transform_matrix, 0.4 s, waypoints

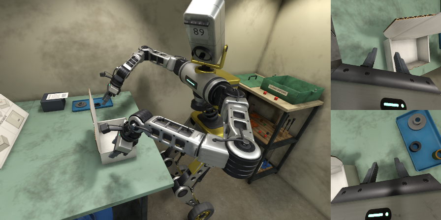R 517 -268 107, 58 -6 -82, -11 -99 0, 47. L 512 166 128, 41 -40 -82, -34 -90 27, 48. Base. Camera 530 660 599, -35 -78 -52, -93 37 7
right matrix: 0.810 -0.109 0.576 0.517 -0.091 -0.994 -0.060 -0.268 0.579 -0.004 -0.815 0.107; gripper: 0.047
left matrix: 0.845 -0.338 0.415 0.512 -0.163 -0.901 -0.403 0.166 0.510 0.273 -0.816 0.128; gripper: 0.048
base: 0.000 0.000 0.000

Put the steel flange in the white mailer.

right matrix: 0.808 -0.140 0.573 0.567 -0.116 -0.990 -0.077 -0.346 0.578 -0.004 -0.816 0.092; gripper: 0.050
left matrix: 0.827 -0.506 0.243 0.535 -0.281 -0.748 -0.601 0.197 0.486 0.429 -0.761 0.136; gripper: 0.052
